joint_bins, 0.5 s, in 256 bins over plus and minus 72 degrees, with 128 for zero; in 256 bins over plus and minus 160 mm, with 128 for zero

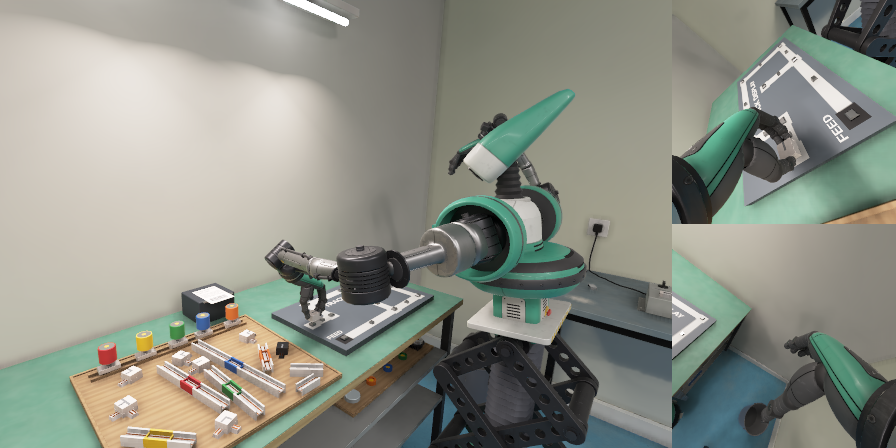R joints 131 88 -63 111 -81 112 -156, 328 -399 1266, 0 0 -100, 100 0 0, 96, tips 15 -12 123, 21 106 124, 4 106 125, -13 107 122, -28 104 102. L joints 72 74 -73 92 121 -75 -82, 448 322 877, -1 -1 -100, 2 100 -1, 23, tips 15 -28 124, 23 -67 125, 6 -67 125, -10 -43 56, -22 -42 51. Torso joints 239. Base. Camera -229 1015 1351, 64 -74 -21, -75 -66 3

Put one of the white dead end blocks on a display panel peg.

128 128 128 128 128 128 128 255 128 128 128 128 128 128 128 128 128 128 128 128 128 128 128 124 130 127 131 127 138 131 23 128 128 128 128 128 128 128 128 128 128 128 128 128 128 128 128 128 128 128
